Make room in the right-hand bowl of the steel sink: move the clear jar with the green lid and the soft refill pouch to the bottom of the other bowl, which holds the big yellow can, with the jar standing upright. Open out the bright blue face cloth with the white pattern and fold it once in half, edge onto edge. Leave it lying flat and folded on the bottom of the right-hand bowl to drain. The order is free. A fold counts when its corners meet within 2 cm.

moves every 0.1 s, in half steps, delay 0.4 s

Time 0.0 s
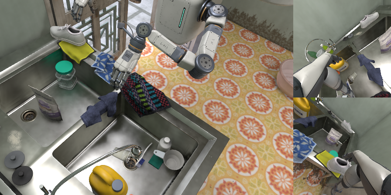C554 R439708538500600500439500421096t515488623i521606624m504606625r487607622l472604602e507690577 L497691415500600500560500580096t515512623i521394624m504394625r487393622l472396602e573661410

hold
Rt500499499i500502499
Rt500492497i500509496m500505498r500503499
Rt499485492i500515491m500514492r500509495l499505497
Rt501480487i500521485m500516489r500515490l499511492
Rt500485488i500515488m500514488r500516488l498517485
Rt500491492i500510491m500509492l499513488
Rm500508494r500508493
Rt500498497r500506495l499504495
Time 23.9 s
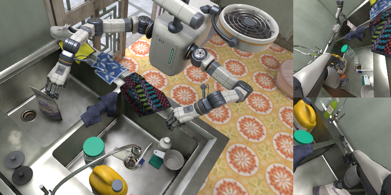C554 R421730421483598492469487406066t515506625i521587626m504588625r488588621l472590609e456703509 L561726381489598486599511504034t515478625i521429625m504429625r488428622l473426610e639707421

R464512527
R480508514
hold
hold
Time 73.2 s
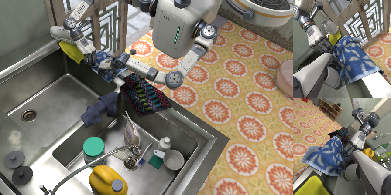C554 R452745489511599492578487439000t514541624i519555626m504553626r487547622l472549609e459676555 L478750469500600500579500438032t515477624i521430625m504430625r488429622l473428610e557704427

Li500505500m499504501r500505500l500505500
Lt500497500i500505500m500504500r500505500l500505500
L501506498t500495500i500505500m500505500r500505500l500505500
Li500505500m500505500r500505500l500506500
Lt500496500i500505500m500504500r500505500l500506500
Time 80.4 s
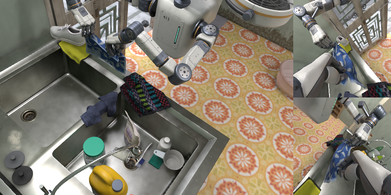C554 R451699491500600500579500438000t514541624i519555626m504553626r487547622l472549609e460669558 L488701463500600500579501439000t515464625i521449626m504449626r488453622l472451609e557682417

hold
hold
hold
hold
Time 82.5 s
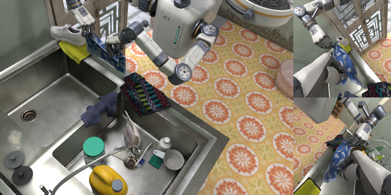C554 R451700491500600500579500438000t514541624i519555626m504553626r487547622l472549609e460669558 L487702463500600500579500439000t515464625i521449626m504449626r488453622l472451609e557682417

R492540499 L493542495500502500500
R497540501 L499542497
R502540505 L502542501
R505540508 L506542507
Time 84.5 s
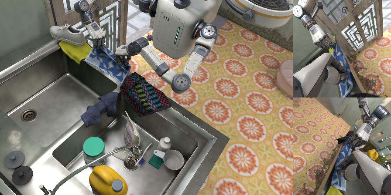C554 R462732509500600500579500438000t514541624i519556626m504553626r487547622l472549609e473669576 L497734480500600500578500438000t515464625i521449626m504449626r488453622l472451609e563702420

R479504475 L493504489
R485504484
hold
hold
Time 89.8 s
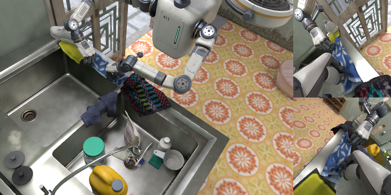C554 R450748489500600500579500438000t514541624i519555626m504553626r487547622l472549609e458676554 L486749463500600500579501438000t515464625i521449626m504449626r488453622l472451609e566705421

hold
hold
hold
hold
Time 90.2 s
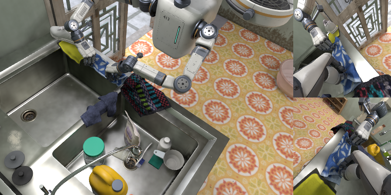C554 R450748489500600500579500438000t514541624i519555626m504553626r487547622l472549609e458676554 L486749463500600500579500438000t515464625i521449626m504449625r488453622l472451609e565705422

hold
L500502500
R499504502 L500504500
hold
R500504500 L500504500
L500506500
R500506500
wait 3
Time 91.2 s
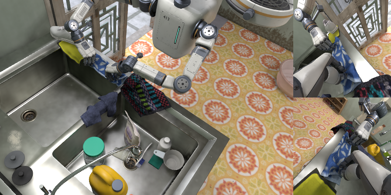C554 R450749489500600500579500438000t514541624i519555626m504553626r487547622l472549609e458676554 L486749463500600500579501438000t515464625i521449626m504449625r488453622l472451609e565705422

hold
hold
R500500500 L500500500
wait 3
R500500500 L500500500
hold
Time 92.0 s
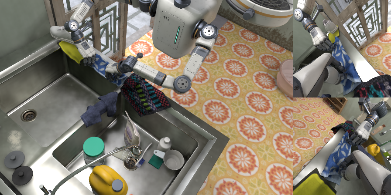C554 R450749489500600500579500438000t514541624i519555626m504553626r487547622l472549609e458676554 L486749463500600500579500438000t515464625i521449626m504449625r488453622l472451609e565705422

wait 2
R500502500t505532484i500480491 L500502500t504466484i498520491m501508495
R500504500t504520491i501489495m500496497r499506500l499506501 L500504500t503477490i499510495m500501497r499494500l499494501
R499508502t501498498i500505498m499509499r500515501l498515501 L501508498t501499498i500493500m500489500r499485500l499484502
Rt500483500i499512499m500513499r499522500l500521500 Lt500512500i500484500m500481501r499478500l500478500
Rt500480501i499515500m500512499r500517500l501517499 Lt500516500i500484500m500484500r500483500l501484499
Rt500480501i499515501m500513500r501508499l501508499 Lt500517500i500483499m500486500r501491500
Rt500485500i499512501m500511500r501503499l501504499 Lt500513500i500486499m500490500l501497500
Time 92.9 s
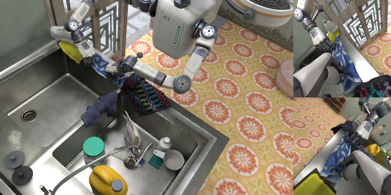C554 R450749489500600500579500438000t515541624i522556626m504555626r487551622l472553610e458676554 L486749463500600500579501438001t515463624i521447626m504447625r487449622l471447609e566705422

Ri499509501 Lt501509500
Rt500501500m501504500r500501500 L500502500i500494500m500495501
R497504501t500509500i500499500m500499500r500497500l500497500 L503502499t501495500i500501500m500499501r500502500l500502500
R495504502501500498500t501519498i500493499m500495500 L503502497t501482498i500508500m500503500
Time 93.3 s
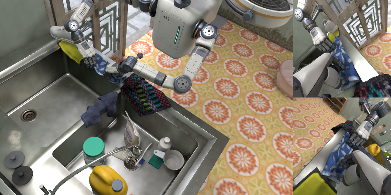C554 R450749489500600500579500438033t515522624i521570625m504570625r487570622l472571609e458676554 L486750463500600500579500438031t515476623i521431625m504430624r487430622l472428609e566705422

R494504504499500497500t502525494i500487498m500492499 L504502495t502471493i500514498m500507499
R494504504t502523492i500487497m501492498 L506502496t502472490i499515497m500508498
R494502504t501511497i500493499m500495499r500498500l500497500 L506502496t501486495i500509498m500506499r500502500l500502500
R492502504500500500500t500499501i500497500r500496500l500496500 L504502495502500501500t500499501i500504500m500503500r500504500l500504500
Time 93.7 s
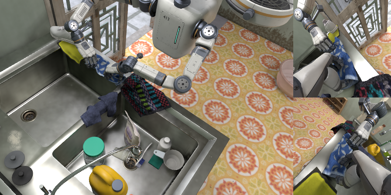C554 R450749489500600500579500438036t515523624i521573625m504575625r488569621l472571609e458676554 L487750463500600500579500438037t516477623i521425624m504426625r487430622l472428609e566705421

R492502505498500499500t499494503i500499500m500499501 L504502495t499504503i500502501m500501501
R492502505t499493503i500498500r500497500l500497500 L506502496t499506503r500503500l500503500
R493504506500500500500t499493503i500499500 L507502494t499506502i500502500m500502500r500503500l500503500
R493504506501500498500t500494502i500499500r500498500 L507504494t499505502i500501500
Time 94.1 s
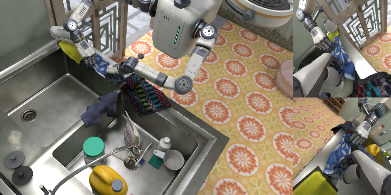C554 R449749490502600499579498438007t516544619i521565624m504567624r488567621l472568609e458677554 L488750462499600501579501438007t517456619i521434624m504432624r487432622l472430609e568706421

R493504506499500497500l500499500 L507504494t499505502
R493504506t500497501 L507504494500500500500t500504501m500502500
Rt500497501i500498500 Lt500503501i500501500r500501500l500501500
Lt500503501i500501500
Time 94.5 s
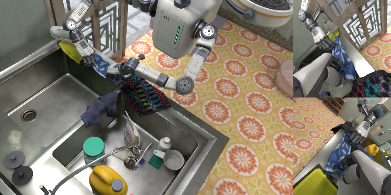C554 R448749491502600498579497438016t515536623i521567625m504567625r488563621l472565609e458677554 L489750462499600501579502438015t516462622i521434625m504431625r487436622l472434609e569706420

Ri500498500 Lt500503501i500501500
Rt500498500
hold
hold
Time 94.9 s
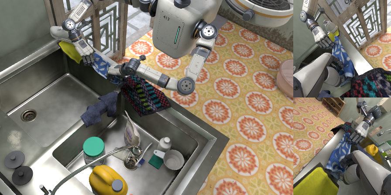C554 R447749492504600497579495438020t515533624i521568626m504567625r488562621l472564609e458677554 L490749461498600502579502438020t515467624i521432626m504431625r487438622l472436609e570706420

R497502501504500506500t500498501m500500501 L501504498495500496500i500501500
R497500501507500509500t500496501i500499500m500501501r500503501l500503500 L501502498493500491500t500505501i500499500m500501500r500497500l500497500
R497500501510500512500t500492501i500502500m500504500r500508501l500508500 L501500498488500485500t500509501i500497500m500498500r500492500l500492500
R498498499513500518500t500491500i500503500m500505500r500510500l500510500 L498500499485500482500t500510500i500496500m500497500r500491499l501490500
R500498500514500520500 L498500499485500482500t500509500m500497500r500493500
R500498500516500519500i500501499m500503500 L500498500485498482500t500505500i500498500r500496500
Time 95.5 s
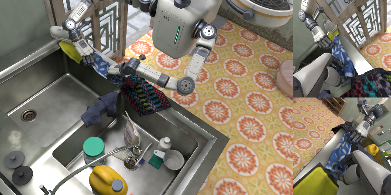C554 R447749492501600500579499438023t515530624i521569626m504568626r488562621l472565609e458676554 L490749461501600499579499438022t515468624i521432626m504431625r487437622l472435609e568705420

R500498500516500519500 L500498500484498479500t500502500m500498500l500499500
R500498500515500518500r500501500 L498500499484500481500
R498498499512500515500i500497500 L500500500487500484500i500500499
R498500499508500512500 L501500498492500488500i500501499m500501500
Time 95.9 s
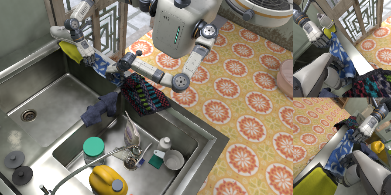C554 R446748492488599510578515439036t515522624i521574626m504572625r488572622l472574609e458675555 L490748461514599489578483439036t515479624i521427626m504427625r487428622l473426609e561701422

Ri500496500
Rm500499500 L503502499497500497500i500502500m500502500
R499502502501500503500 Li500502500
Li500503500m500502500
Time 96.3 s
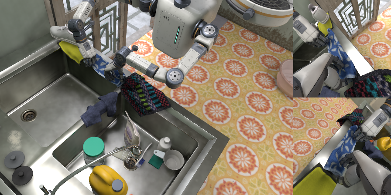C554 R446747492477596518575529441038t515521624i521574625m504574625r488573622l472574609e458675554 L490747461524595481575469441038t515479624i521426625m504426625r487427622l473426609e554697424

R497502501i500497500 Lm500502500
Li500503500m500502500
Ri499496499 Lm500502500
R497502501502500501500m501499500 L501502496499500497500m500502500
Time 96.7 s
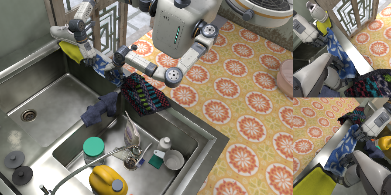C554 R446747492476595518575530441037t515521624i521573625m504573625r488573622l472574609e458675554 L490747461525595480575468442037t515479624i521427625m504427625r487427622l473426609e554697425

R497502503503500503500 L501502496498500495500
R494500504506500507500 L504502495494500493500
R494498504507500509500m500499500 L506500496493500491500
R494500504507500509500i500499500 L506500496493500491500
R494498504505500508500 L506500496493500491500
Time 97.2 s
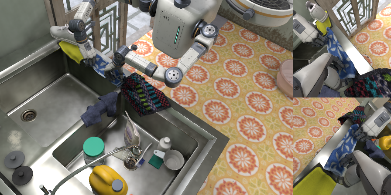C554 R446747492475595519575531441036t515521624i521571625m504573625r488573622l472574609e458675554 L490747460527594480574467442036t515479624i521429625m504428625r487427622l473426609e553696425

R494492504506500507500 L507494494494500493500
R494486504i501500500 L504486495497500497500
R498472499497500497500 L503472499501500503500i500500501
R500458500491500490500i500501501 L500458500507500509500i500499500m500499500
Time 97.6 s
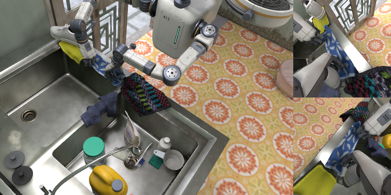C554 R445747493469592524572539443036t515521624i521571625m504573625r488573622l472574609e458675553 L492747459532591475572459444036t515479624i521429625m504428625r487427622l473426609e551695426

R503448499487500484500i500501500 L497446501515500516500
R503442497482500479500i500501500 L497442503518500521500
R503452497484500479500m500501500 L497452503516500521500
R501466498488500485500 L499466504512500515500
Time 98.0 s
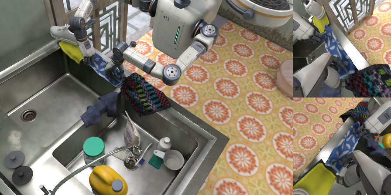C554 R444741494471593523573537443035t515521624i521571625m504572625r488573622l472575609e458673555 L492741459531592476573461443035t515479624i521429626m504429625r487427622l473426609e552693424

R500484500495500492500 L497484501506500507500
R500496500 L498496499
L500500500
hold
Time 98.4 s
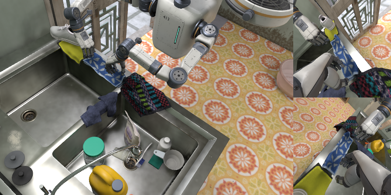C554 R445731493484598512577520439036t515521624i521572625m504573625r488573622l472575609e460672558 L491731460517598486577478440036t515479624i521428625m504428625r487427622l473426609e557692420

R500500500500502500500t500497500i500503500m500502500r500502500l500503500 L503498499
R500500500499508502500 L508494495503498503500
R500502500497518503500t500498500r500502500 L517486489506494507500
R500500500497528503500 L531472480510490512500
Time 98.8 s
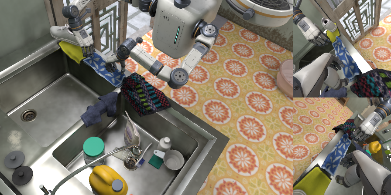C554 R445730493486598511577518439036t515521624i521572625m504573625r488573622l472575609e460672558 L491730460516598487577479440036t515479624i521428625m504428625r487427622l473426609e558692420

R500500500494538504500 L543462471513486518500e573502463
R500500500493548506500 L551456466514484520500
R501500503491556507500 L556452463516484521500
R500498500489562507500 L558452464516482519500
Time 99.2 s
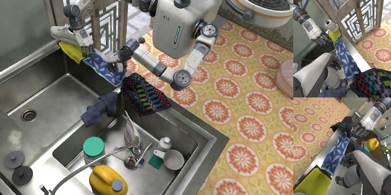C554 R445730493486598512569518430041t515519624i521575625m504575625r488575622l472577609e461672560 L495727457512599492580486442036t515479624i521428625m504428625r487427622l473426609e564693416

R500500500489568507500 L559452462513480518500
R500500500490574509500 L562454459506476513500
R500500500488574508500e523498530 L564456460500474506500
R500500500488574508500 L567458459496472500500
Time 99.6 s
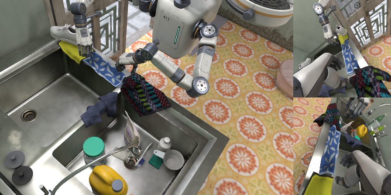C554 R445730493486598512534516407041t515519624i521575625m504575625r488575622l472577609e466670569 L506717450496600504588505453036t515479624i521428625m504428625r487427622l473426609e585694409

R500500500488574508500 L568458459493470497500
R500498500488574508500 L567458457491470497500
R500500500488576508500 L567460457491470497500
R499500497488576510500 L567460459492470499500
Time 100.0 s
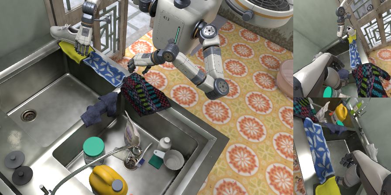C554 R445730493486598512479509403041t515519624i521575625m504575625r488575622l472577609e471669575 L520707441488599503595512471036t515479624i521428625m504428625r487427622l473426609e604690408

R498500499488576510500 L561464463492472499500e567458525
R498500499488578508500 L545472472494480498500e550466521
R501500498488578508500 L529482481496488499500
R501500498488576508500e455516421 L514492490498494499500
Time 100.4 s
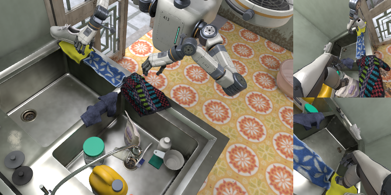C554 R445730493485598512430498428041t515519624i521575625m504575625r488575622l472577609e469670572 L535698432490599494599510493036t515479624i521428625m504428625r487427622l473426609e621681411

R500500500488574508500
R498500499490568509500 L500500500
R500500500491562507500 L498500499501500498500
R502500501492556505500e484504445
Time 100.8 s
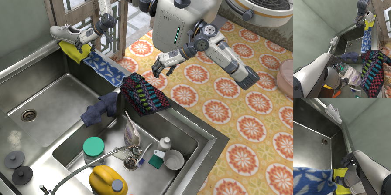C554 R445730493486598511403488479041t515519624i521575625m504575625r488575622l472577609e460673558 L542693427491599489599510504036t515479624i521428625m504428625r487427622l473426609e629676414

R502502501492548504500e487476444 L500500500
R503508499495540496500
R507516498494532487500
R513526499496528483500 L500500500
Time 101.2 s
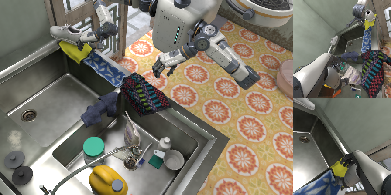C554 R445730493486598511405483526041t515519624i521575625m504575625r488575622l472577609e455675544 L542693427492599489600509504036t515479624i521428625m504428625r487427622l473426609e628676414

R514530497496526483500
R514528497495520485500
R513524499495516490500
R511518498498510495500
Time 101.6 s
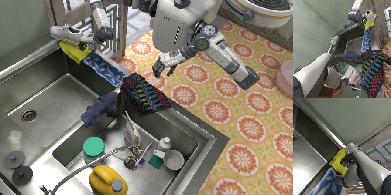C554 R447734493495599510414491551041t515519624i521575625m504575625r488575622l472577609e454673538 L542693427492599489600509504036t515479624i521428625m504428625r487427622l473426609e628676414

R505512498499504497500
R503506499499502497500
hold
hold
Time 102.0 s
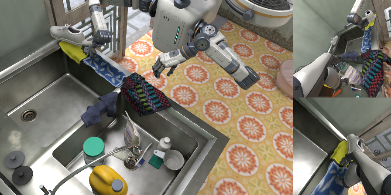C554 R450739492504600508421498561041t515519624i521575625m504575625r488575622l472577609e454675536 L542693427492599489600509504036t515479624i521428625m504428625r487427622l473426609e628676414

hold
R500504500
R500508500
R503512499
R503512499
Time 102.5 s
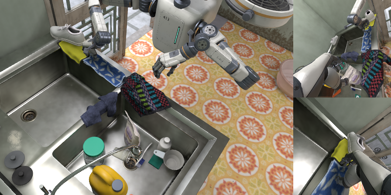C554 R451740492505600507422500562041t515519624i521575625m504575625r488575622l472577609e454676536 L542693427492599489600509504036t515479624i521428625m504428625r487427622l473426609e628676414

R500512500
R500512500
R502512501
R503510499e499496497
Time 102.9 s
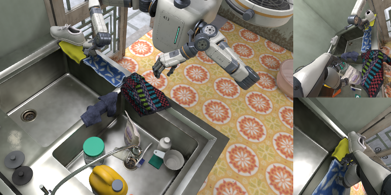C554 R451742492505600507422500562041t515519624i521575625m504575625r488575622l472577609e454677535 L542693427492599489600509504036t515479624i521428625m504428625r487427622l473426609e628676414

R503510499500498500500
R502510501
R502512501
R500512500
